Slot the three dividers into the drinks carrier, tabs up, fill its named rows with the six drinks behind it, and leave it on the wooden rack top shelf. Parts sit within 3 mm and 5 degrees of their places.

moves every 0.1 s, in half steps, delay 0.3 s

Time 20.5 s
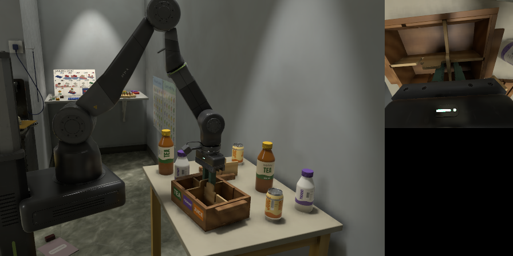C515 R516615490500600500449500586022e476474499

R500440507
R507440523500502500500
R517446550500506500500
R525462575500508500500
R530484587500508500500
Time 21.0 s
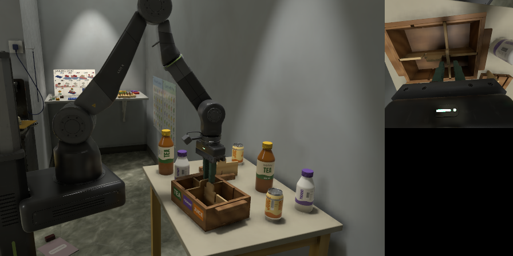C515 R516606491500600500449500586028e468468498

R531500593500508500500
R533504594500508500500
R533502594500508500500
R533502594501508498500
R532502591501508498500
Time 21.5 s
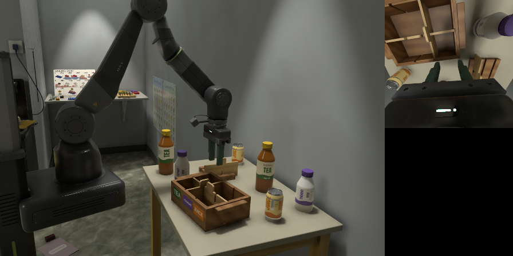C515 R523598511500600500455500590044e465467506

R532502591500506500500
R527508576502504501500
R518518552
R508518526
R502508508501500498500
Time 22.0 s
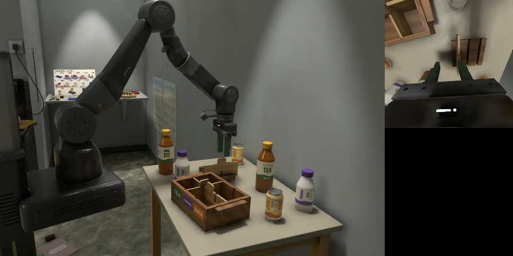C515 R533599536500600499462501593044e469475520

R499500502
hold
hold
R498518499500502500480
R499538497
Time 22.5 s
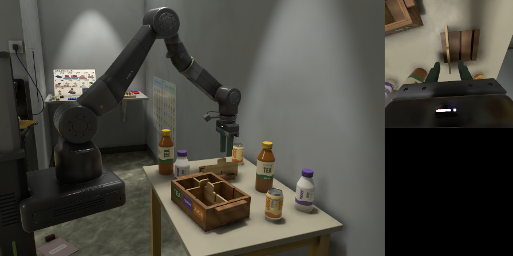C515 R536602544500600500463500593044e472479524

R499548497
R498548499
R498540499
R498530499
R498516499
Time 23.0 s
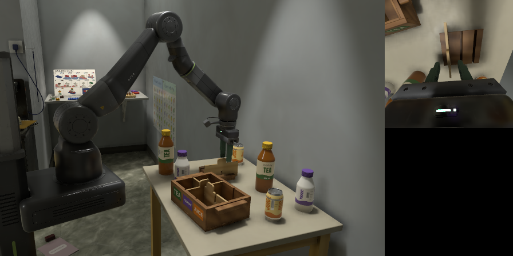C515 R536609544500600500464500593043e475482526

hold
hold
R498498499500500500476
R498498499
hold
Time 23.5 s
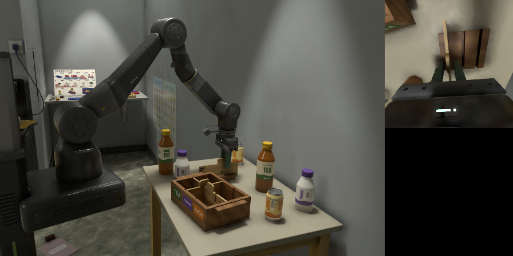C515 R536616544500600500464500593024e478486528

hold
hold
hold
R497494501
R498476499
R499454497
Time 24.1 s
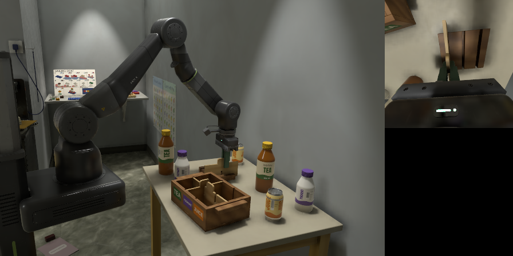C515 R536616544500600500464500593005e478486528

R497432489500498500500
R494422475
R488424449500496500500
R487436425500494500500
R484456409500492500500
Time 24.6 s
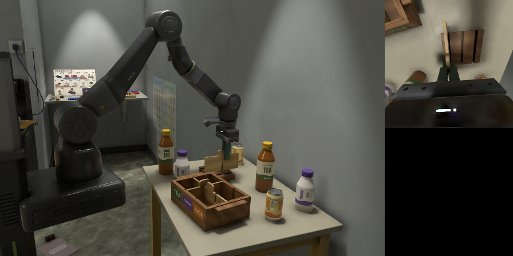C515 R535605542500600500463500593005e474481525

R483476399500492500500
R481484395500494500500
R481484395500494500500
R481484395498494499500
R482486394497494501500
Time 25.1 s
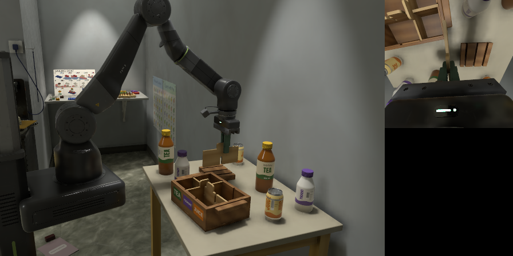C515 R532592519500600501457500590005e466469511

R481486395497494501500
R481490398500494500500
R483504404500494500500
R484524416
R489538447498498499500
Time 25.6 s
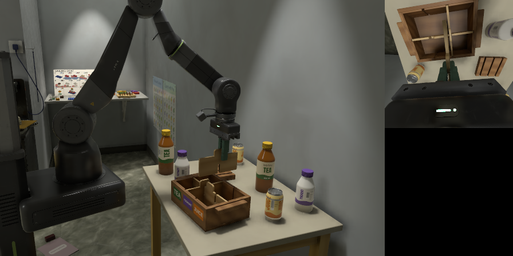C515 R527589491500600500452500588005e463464497

R495542481498498499500
R497528498
hold
hold
hold
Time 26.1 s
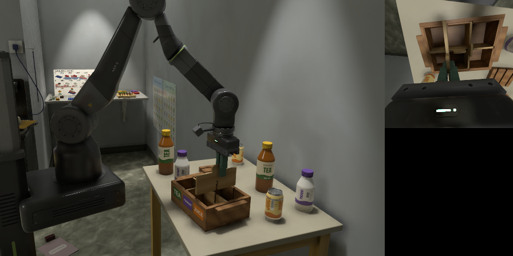C515 R524597475500600500449500586005e467466489

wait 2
R498500499
R500504500
R499506502
R497508501
R497508501
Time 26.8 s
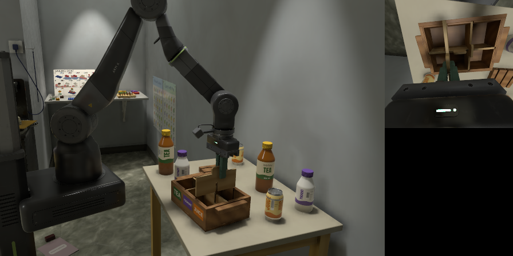C515 R525598475500600500450500586005e468467489

R497506501
R497506501
R497508501
hold
hold
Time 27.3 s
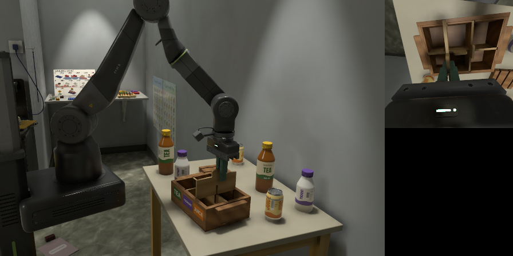C515 R525600476500600500450500586005e469468489

hold
R497516501
R498534499
R498544499
R497542501
R497538501
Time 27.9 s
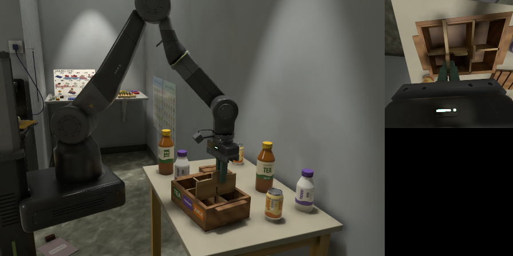C515 R525602476500600500450500586005e471469489

R497532501
R497522501
R497512501
R497504501
hold
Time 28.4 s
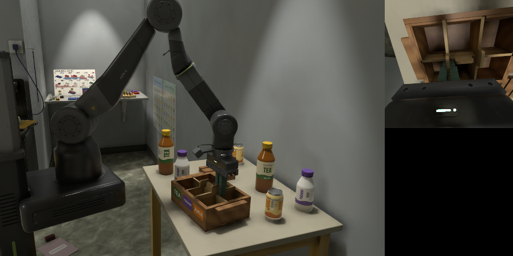C515 R525614476500600500450500586005e479475489

hold
R497500501500500500517
hold
hold
hold
R498484499
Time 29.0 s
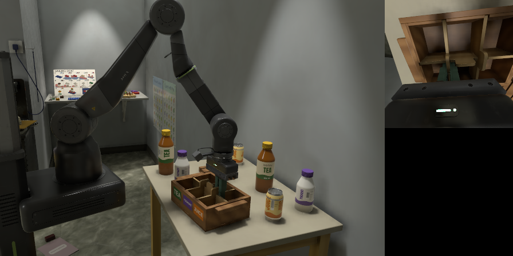C515 R525616476500600500450500586005e480477490

R498462499
R496442502500502500537
R491434507
R482434519498514503500
R468436534497536510500
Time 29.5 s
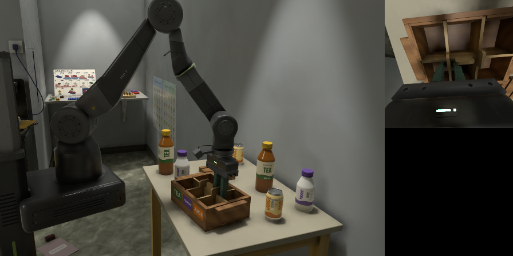C515 R525612475500600500450500586022e478474489

R457448549495550513500
R451464555495558516500
R449476558497562517500
R451478559501564517500
R450478561503562518500
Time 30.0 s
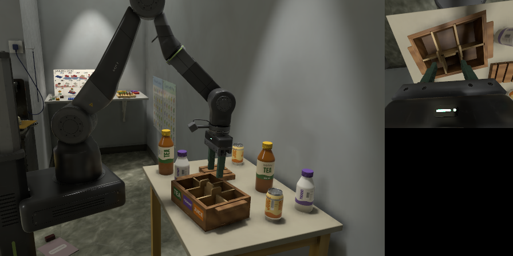C515 R519595482494600498471500596059e465465493

R450478561503562518500
R451478564506562517500
R451478564509562517500
R452478565510564515500
R453478563512564514500
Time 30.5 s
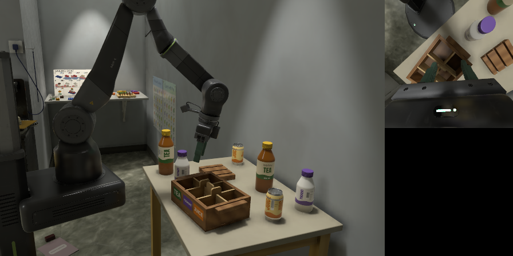C515 R505589499479597506530500595059e458461497

R455478564514562511500
R457478565515562509500
R457476565515562509500
R460476564517564507500
R462478564519564504500
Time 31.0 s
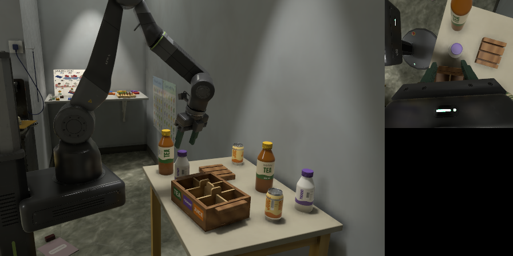C515 R493584516476593530578500562059e448457497

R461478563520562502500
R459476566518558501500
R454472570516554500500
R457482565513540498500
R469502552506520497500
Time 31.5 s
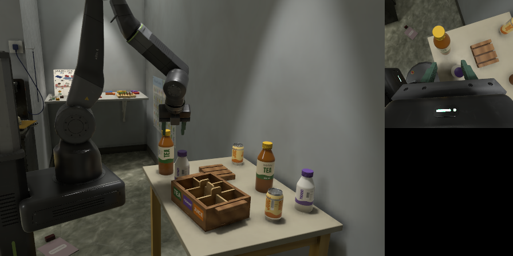C515 R482578534496585553600500507059e430451494

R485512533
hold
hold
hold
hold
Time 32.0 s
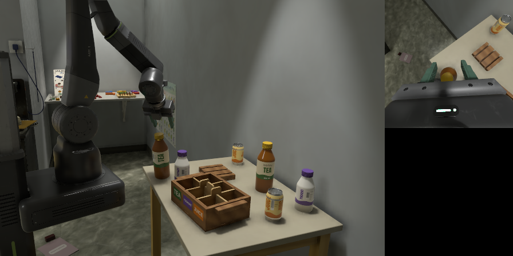C515 R473576550514580558597499478059e418449493

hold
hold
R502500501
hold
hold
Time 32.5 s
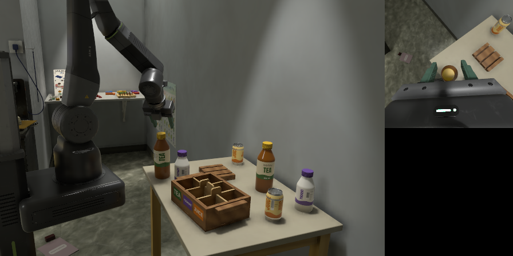C515 R473576550514580559598500478059e419450493

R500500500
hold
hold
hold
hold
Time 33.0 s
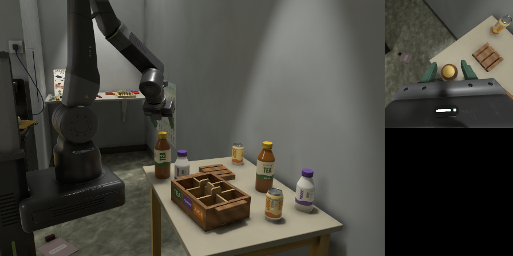C515 R473576550514580559598499478059e419450493

R498498496500502500500
R490492473500504500500
R483488450500508500500
R483496450500508500500
R488510465500506500500
R496512484
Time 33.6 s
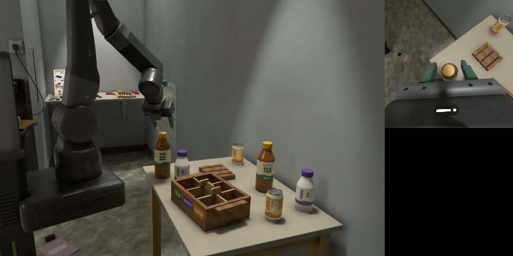C515 R472575548514580558597500477059e417449492

hold
hold
hold
R503514511
R504530521
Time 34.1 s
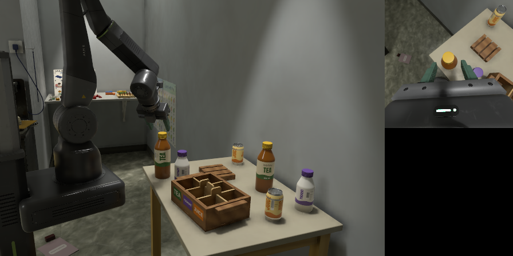C515 R470576540517580558596500472059e413449488

R507536527
R508534526
R506532522
R505526519
R502514513
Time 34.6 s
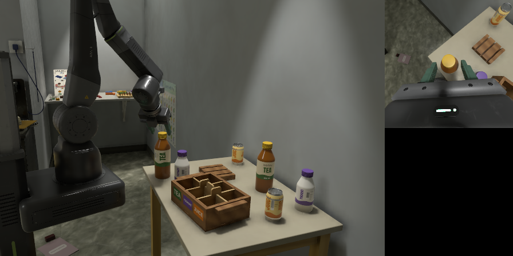C515 R471582544517580558596500472059e421450494

R500504504
hold
R499500497500500500460
R498500499500500500460
R498500499500500500460
